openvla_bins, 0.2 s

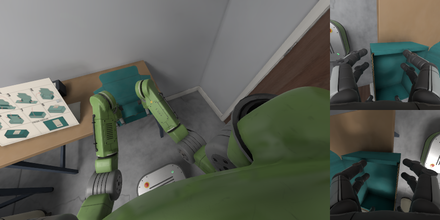R -110 -26 748, -11 26 96, 39 90 -20, 81, tips 18 -49 146, 18 48 146, -18 48 146, -18 -48 146. L -279 39 707, -13 27 95, -39 -90 20, 80, tips 18 48 146, 18 -48 147, -18 -48 147, -18 48 147. Base. Camera 689, 0 -53 -85

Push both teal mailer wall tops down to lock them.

124 118 125 145 121 132 154 128 128 128 128 128 128 128 128 128 128 128 128 125 117 125 145 123 133 158 129 127 129 128 128 128 128 128 128 128 128 128 128 128 128
